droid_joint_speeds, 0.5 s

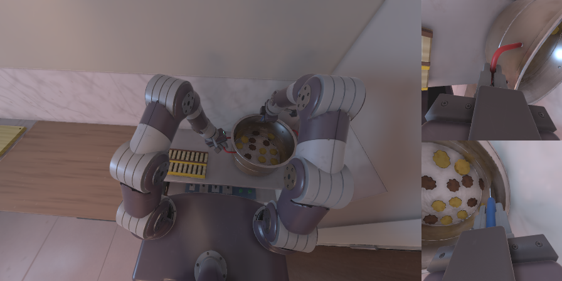R joints 4 25 19 94 -3 18 -90, 562 -231 1028, 41 -5 -91, 91 -3 41, 18. L joints -18 28 24 106 81 26 -46, 423 -30 947, 11 -49 -87, 18 -85 50, 9. Torso joints 750. Base. Camera 13 5 1613, 55 5 -84, 9 -100 0

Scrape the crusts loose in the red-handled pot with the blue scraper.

[-0.01, 0.02, 0.40, -0.14, -0.85, -0.23, 1.12, 1.00, 0.00, 0.00, 0.00, 0.00, 0.00, 0.00, 0.00, 1.00, 0.000, 0.000, 0.000, 0.000]
